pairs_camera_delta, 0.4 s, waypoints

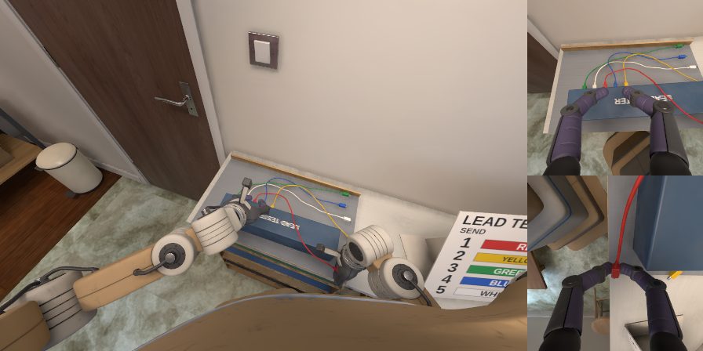R 217 280 628, 0 58 81, 38 -75 54, 5, tips 0 -10 145, 0 12 145. L -26 72 615, 26 -13 96, 93 30 -22, 19, tips 0 18 146, 0 -18 147. Base. Camera 738, 0 -59 -81

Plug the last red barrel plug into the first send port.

R: position x=-25 y=-72 z=-51 rotation rx=+1.7 ry=+0.0 rz=+1.6 grip=-5 thumb thumb_x=+0 thumb_y=+24 thumb_z=-13 index index_x=+0 index_y=-34 index_z=-20 | L: position x=-1 y=+0 z=+0 grip=-1 thumb thumb_x=+0 thumb_y=+0 thumb_z=+0 index index_x=+0 index_y=+0 index_z=+0 | base forward=+0 left=+0 turn_left=+0.0
